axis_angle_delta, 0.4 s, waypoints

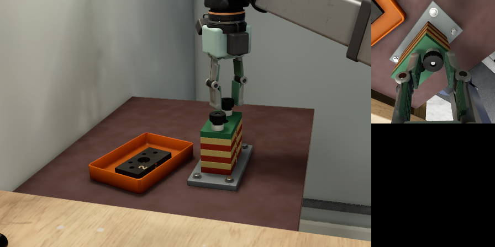R 676 -441 122, 0 0 -100, -72 -69 0, 33. Base. Camera 490 371 399, 29 -89 -36, -95 -30 -3

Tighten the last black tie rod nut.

position: 0.0 0.0 0.0; rotation: 0.00 0.00 1.00 1.5; gripper: 1.8
base: 0.0 0.0 0.0
